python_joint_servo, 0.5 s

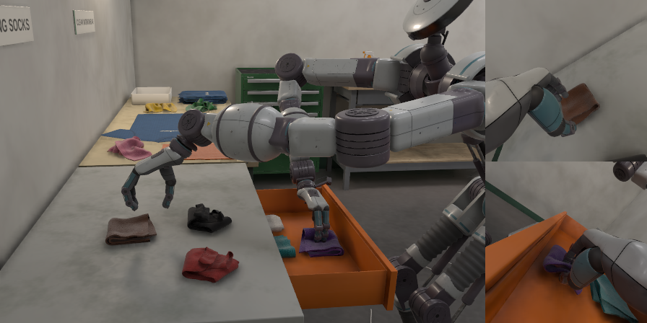R joints 123 41 -146 120 -112 -13 171, 457 -27 690, 0 34 -94, 1 94 34, 16, tips 22 39 153, 30 76 154, 6 75 154. L joints 114 28 -90 71 50 -60 59, 1000 118 902, 9 1 -100, -99 -8 -9, 65, tips 21 -16 153, 30 -101 155, 5 -101 155. Torso joints 395. Base. Camera 906 1321 1394, -13 -94 -30, -99 13 1
right.servo_j([2.155, 0.711, -2.541, 2.102, -1.947, -0.224, 2.990])
right.gripper.move(0.016)
right.move_thumb(0.022, 0.039, 0.153)
right.move_index(0.030, 0.076, 0.154)
right.move_middle(0.006, 0.075, 0.154)
left.servo_j([1.989, 0.483, -1.565, 1.233, 0.877, -1.043, 1.031])
left.gripper.move(0.065)
left.move_thumb(0.021, -0.016, 0.153)
left.move_index(0.030, -0.101, 0.155)
left.move_middle(0.005, -0.101, 0.155)
torso.move(0.395)
base.move(0.000, 0.000, 0.000)

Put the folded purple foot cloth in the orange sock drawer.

right.servo_j([2.160, 0.726, -2.520, 2.118, -1.917, -0.147, 2.965])
right.gripper.move(0.030)
right.move_thumb(0.022, 0.033, 0.153)
right.move_index(0.030, 0.084, 0.154)
right.move_middle(0.006, 0.087, 0.155)
left.move_middle(0.006, -0.100, 0.154)
